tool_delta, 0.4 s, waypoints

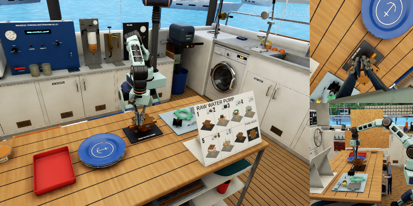R -53 631 884, 0 100 0, -99 0 14, 8. Base. Camera 745, 2 50 87, 100 -5 0

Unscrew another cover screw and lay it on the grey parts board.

R501501500500500465492 B500500500
